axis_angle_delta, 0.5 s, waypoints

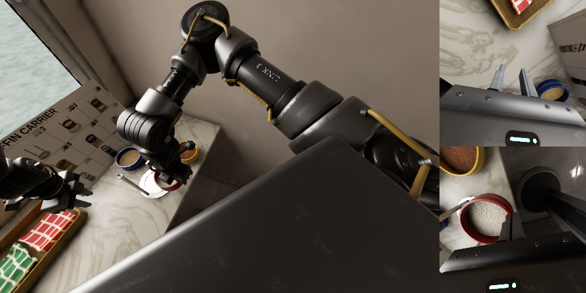R 346 1 128, 0 0 -100, -82 -57 0, 2. L 449 312 113, 0 0 -100, 98 -20 0, 30. Base. Camera 111 -32 647, 47 -27 -84, -50 -87 0

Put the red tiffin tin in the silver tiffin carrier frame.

right position: 0.1 -0.2 0.0; rotation: 0.67 -0.74 -0.02 0.3; gripper: 0.0
left position: 0.1 -0.3 0.0; rotation: 0.66 -0.71 -0.25 0.1
base: 0.0 0.0 4.6
